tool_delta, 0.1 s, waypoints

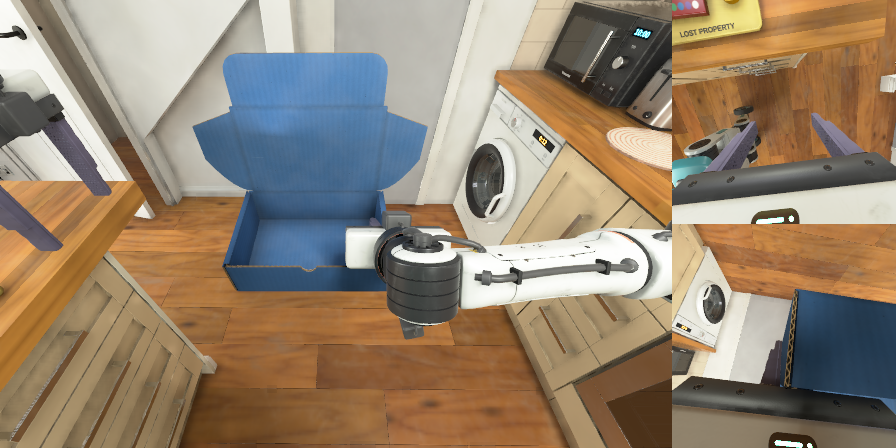R 78 359 355, 0 56 83, -100 0 0, 9. L -367 265 289, 0 100 0, 0 0 100, 100. Base. Head 0 45. Camera 427, 0 71 71, 100 0 0

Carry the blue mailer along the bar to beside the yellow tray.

R500500500501500500491 L500500500500500499500 B564500499 E498499
